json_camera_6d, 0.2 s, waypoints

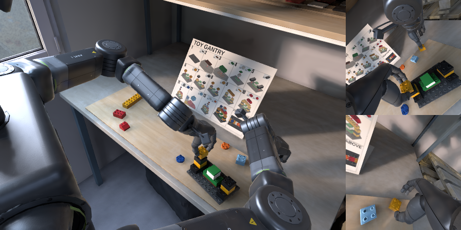R 323 153 833, 0 77 64, 93 -24 28, 53, tips 15 13 125, 24 81 125, 6 81 125, -9 40 65, -22 40 59. L 99 117 810, 0 78 63, -80 38 -47, 26, tips 15 -24 124, 24 -65 125, 6 -66 125, -10 -42 56, -22 -42 51. Base. Camera 705, 0 -78 -63
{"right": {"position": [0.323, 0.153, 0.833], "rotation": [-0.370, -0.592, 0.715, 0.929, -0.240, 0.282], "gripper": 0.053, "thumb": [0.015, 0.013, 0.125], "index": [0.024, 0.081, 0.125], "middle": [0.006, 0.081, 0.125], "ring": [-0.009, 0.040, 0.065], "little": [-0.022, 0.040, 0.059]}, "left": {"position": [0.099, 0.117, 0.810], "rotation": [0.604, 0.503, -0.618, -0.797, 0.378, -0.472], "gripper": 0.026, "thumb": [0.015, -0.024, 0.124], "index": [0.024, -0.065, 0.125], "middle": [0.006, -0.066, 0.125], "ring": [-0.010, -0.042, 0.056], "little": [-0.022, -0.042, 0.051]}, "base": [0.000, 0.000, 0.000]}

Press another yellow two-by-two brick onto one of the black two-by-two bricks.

{"right": {"position": [0.322, 0.153, 0.833], "rotation": [-0.370, -0.592, 0.716, 0.929, -0.240, 0.282], "gripper": 0.054, "thumb": [0.015, 0.013, 0.125], "index": [0.024, 0.082, 0.125], "middle": [0.006, 0.081, 0.125], "ring": [-0.009, 0.040, 0.066], "little": [-0.021, 0.040, 0.058]}, "left": {"position": [0.098, 0.116, 0.810], "rotation": [0.604, 0.503, -0.618, -0.797, 0.378, -0.472], "gripper": 0.012, "thumb": [0.016, -0.048, 0.117], "index": [0.022, -0.054, 0.122], "middle": [0.006, -0.055, 0.121], "ring": [-0.010, -0.043, 0.056], "little": [-0.022, -0.042, 0.051]}, "base": [0.000, 0.000, 0.000]}
